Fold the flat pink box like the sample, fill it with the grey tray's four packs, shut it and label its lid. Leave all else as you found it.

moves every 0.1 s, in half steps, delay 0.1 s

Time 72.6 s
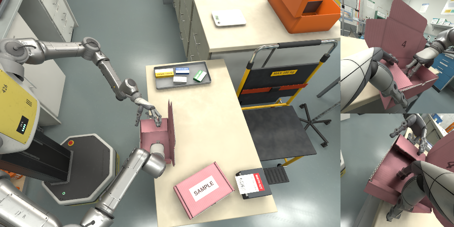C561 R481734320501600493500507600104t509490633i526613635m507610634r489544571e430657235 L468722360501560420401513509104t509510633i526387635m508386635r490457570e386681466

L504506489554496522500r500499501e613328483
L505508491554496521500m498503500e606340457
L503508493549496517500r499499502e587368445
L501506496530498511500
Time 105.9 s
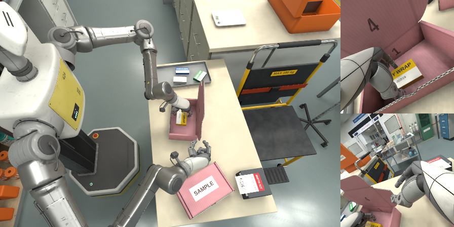C561 R532692325510547588599500488012t515531634i517570635m506547580r489544572e438679222 L516734382499600500400499507044t512490634i516408636m507453577r489456568e460661465

L499444502m500500502
L499420504e511444506
L499412508t500502500i500498500
L498434544500498500500t499505500i500495500
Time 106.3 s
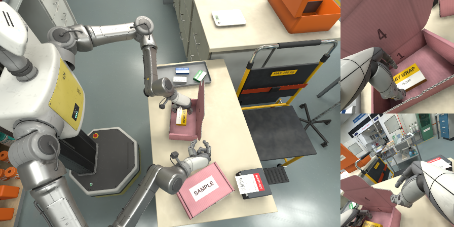C561 R532692325510547588599500488012t515531634i517570635m506547580r489544572e438679222 L516721382500600500400500507043t512490634i516408636m507453580r489457571e461651468

L501466588t499509500i500492500
L501490620500496500500t498510500i500490500e440472578
L501500633500496500500t498511500i500489500e432472579
L503504634500496500500t498510500i500491499e427478573
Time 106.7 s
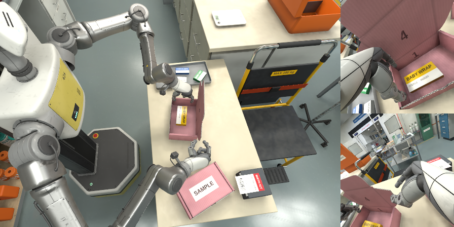C561 R532691325510547588599500488012t515531634i517570635m506547580r489544572e438679222 L517715398500600500400500505056t511498634i516399636m507453580r489457571e453646479

L503504634500496500500t499506500e429480563
L503504634500496500500e429474557
L502506636500496500500e432474549
L503504634500494500500e438476540
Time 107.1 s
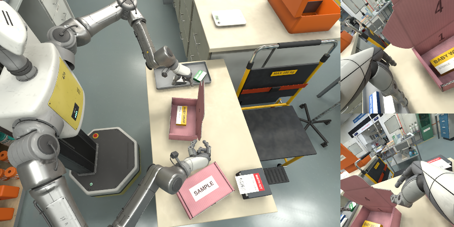C561 R532692325510547588599500488012t515531634i517570635m506547580r489544572e438679222 L517716427500600500400500502068t509508634i516395636m507453580r489457571e437641494

L503504634500494500500e442478534
L503504634e446480529
L502502631500496500500e456480520
L501502588e474488512
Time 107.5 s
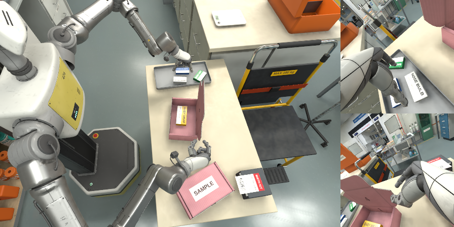C561 R532692325510547588599500488012t515531634i517570635m506547580r489544572e438679222 L519718459499600499400499499067t509508634i516395636m507453580r489457571e421634503

L499500536e492496503
Le502500501
L500496496503498499500
hold
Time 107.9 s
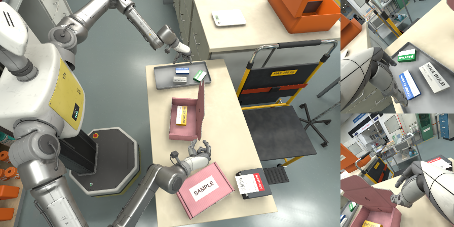C561 R532691325510547588599500488012t515531634i517570635m506547580r489544572e438679222 L519718467499600499400499498067t509508634i516395636m507453580r489457571e419633504

L496500499
hold
hold
R499498497 L499498497
R501498498
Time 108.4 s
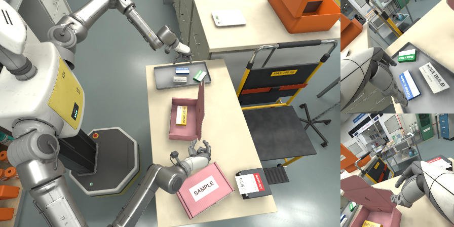C561 R532692325510547588599500488012t515531634i517570635m506547580r489544572e438678223 L519718467500600500400500497067t509508634i516395636m507453580r489457571e419634504

R501500498 L501498498
hold
hold
hold
L498536499
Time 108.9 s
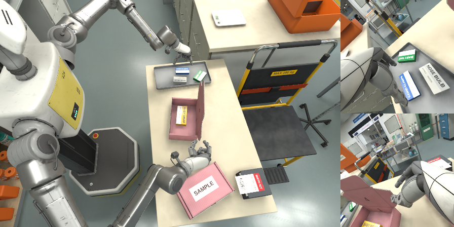C561 R533692325510547588599500488012t515531634i517570635m506547580r489544572e438678223 L519718467500600500400500497067t509508634i516395636m507453580r489457571e420634504

L498570499
L498572499
L498552499t500499500i500496499
L496528499t501495500i500500499
